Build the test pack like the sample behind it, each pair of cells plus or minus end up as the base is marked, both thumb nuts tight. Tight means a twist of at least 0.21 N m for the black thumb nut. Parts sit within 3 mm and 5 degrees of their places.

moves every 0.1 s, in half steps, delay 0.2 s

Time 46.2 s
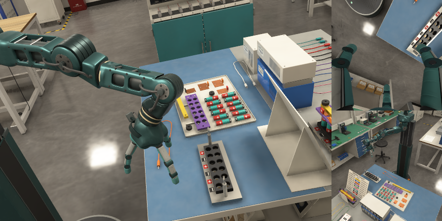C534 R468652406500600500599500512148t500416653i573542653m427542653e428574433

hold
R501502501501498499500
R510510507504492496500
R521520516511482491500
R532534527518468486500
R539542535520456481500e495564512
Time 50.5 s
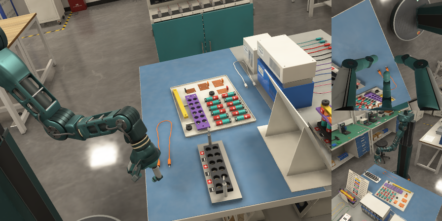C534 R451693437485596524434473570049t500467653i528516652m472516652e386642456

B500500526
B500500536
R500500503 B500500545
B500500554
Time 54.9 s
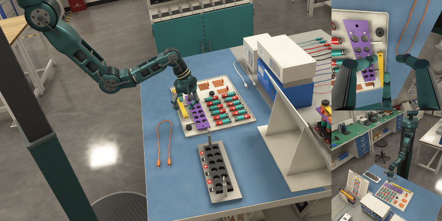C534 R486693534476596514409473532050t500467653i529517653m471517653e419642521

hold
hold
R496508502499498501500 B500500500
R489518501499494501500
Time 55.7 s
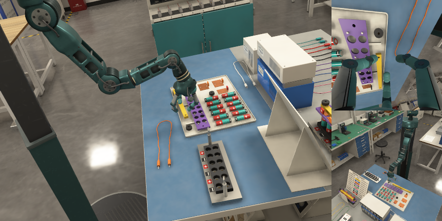C534 R483697534473596511408471527050t500467653i529517653m471517653e416643521

R479530502497488503500
R487520502499492501500
hold
R497504500
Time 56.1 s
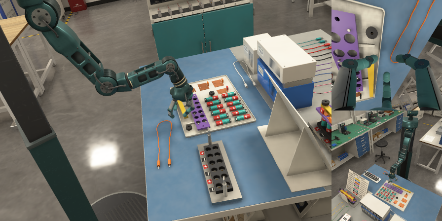C534 R478704534470595506407469519050t500467653i529517653m471517653e413645521

hold
hold
hold
hold
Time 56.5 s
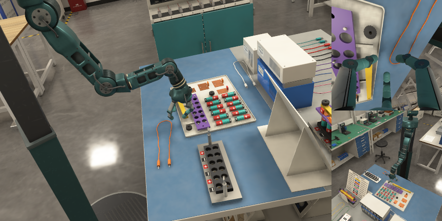C534 R477705534470595506407469518050t500467653i529517653m471517653e413645521

hold
R500510500
R500522500
R503528500
R503526500
R500524500
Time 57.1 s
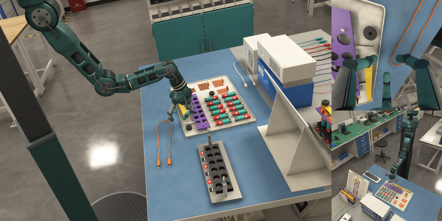C534 R477709534470595506407469518050t500467653i529517653m471517653e414645521

R499522499
R493514499
R487506499
R483502498
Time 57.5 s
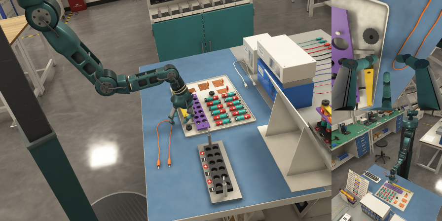C534 R477713534470595506407469518050t500467653i529517653m471517653e414645521

R481502497
R479502497499500501500
R474502496
R468504493t500503499
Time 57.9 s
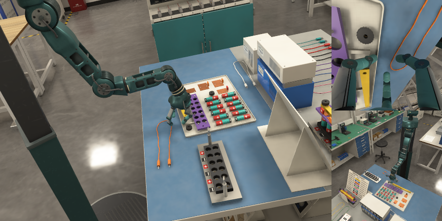C534 R475713534471595506406470518052t500465653i529517653m471517653e411646521

R466504493t500505499
R466504493t500506499
R467504495t500507498
R470504494t500508498
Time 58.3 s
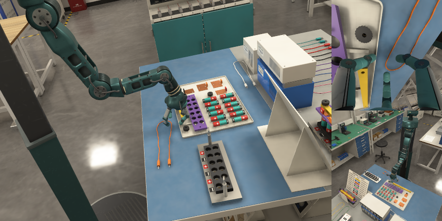C534 R470712533471596506406471518053t500462653i529517653m471517653e405647520

R474504496t500508498
Rt500508499
R489502498
R491502498t500508499
